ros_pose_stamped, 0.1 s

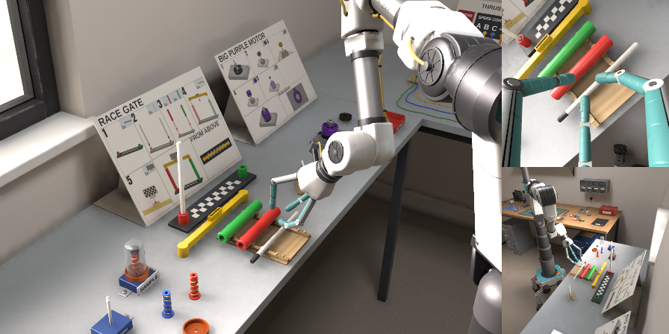R 176 -560 102, 28 -53 -80, -72 44 -54, 33, tips 0 -23 199, 20 12 199, -20 11 199. Base. Camera 631 589 957, -27 -82 -51, -95 31 1
pose: {position: {x: 0.1765, y: -0.5597, z: 0.1016}, orientation: {x: -0.425, y: 0.848, z: -0.317, w: 0.004}}
gripper: {position: 0.0329}
thumb: {thumb_x: 0.0000, thumb_y: -0.0227, thumb_z: 0.1993}
index: {index_x: 0.0201, index_y: 0.0116, index_z: 0.1992}
middle: {middle_x: -0.0198, middle_y: 0.0110, middle_z: 0.1995}
base: {forward: 0.0000, left: 0.0000, turn_left: 0.000}

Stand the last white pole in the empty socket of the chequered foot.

pose: {position: {x: 0.1688, y: -0.5548, z: 0.0764}, orientation: {x: -0.375, y: 0.892, z: -0.247, w: 0.044}}
gripper: {position: 0.0327}
thumb: {thumb_x: 0.0000, thumb_y: -0.0228, thumb_z: 0.1993}
index: {index_x: 0.0201, index_y: 0.0117, index_z: 0.1992}
middle: {middle_x: -0.0199, middle_y: 0.0110, middle_z: 0.1994}
base: {forward: 0.0001, left: 0.0000, turn_left: 0.000}
